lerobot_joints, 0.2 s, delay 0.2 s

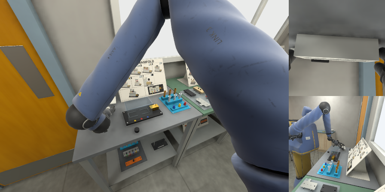R joints 127 -13 -116 129 -66 -46 118, 604 273 938, 76 40 -51, -47 88 0, 145, tips 0 -85 176, 15 82 178, -15 83 178. Torso joints 543. Base. Head -1 34. Camera 143 -1 1377, 82 -2 -57, -2 -100 0
{"j1.pos": 127.5, "j2.pos": -13.0, "j3.pos": -115.8, "j4.pos": 129.0, "j5.pos": -66.2, "j6.pos": -46.1, "j7.pos": 118.2, "grip.pos": 95, "thumb_x.pos": 0.0, "thumb_y.pos": -84.8, "thumb_z.pos": 176.0, "index_x.pos": 15.2, "index_y.pos": 82.4, "index_z.pos": 178.1, "middle_x.pos": -15.2, "middle_y.pos": 82.9, "middle_z.pos": 177.8, "t1.pos": 543.4, "forward.pos": 0.0, "left.pos": 0.0, "turn_left.pos": 0.0, "pan.pos": -1.3, "tilt.pos": 34.3}

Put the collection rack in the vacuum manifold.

{"j1.pos": 125.9, "j2.pos": -5.0, "j3.pos": -110.6, "j4.pos": 124.0, "j5.pos": -58.2, "j6.pos": -25.2, "j7.pos": 100.4, "grip.pos": 95, "thumb_x.pos": 0.0, "thumb_y.pos": -84.7, "thumb_z.pos": 176.1, "index_x.pos": 15.2, "index_y.pos": 82.3, "index_z.pos": 178.2, "middle_x.pos": -15.2, "middle_y.pos": 83.0, "middle_z.pos": 177.7, "t1.pos": 544.1, "forward.pos": -0.1, "left.pos": 0.1, "turn_left.pos": 0.0, "pan.pos": -1.2, "tilt.pos": 34.3}
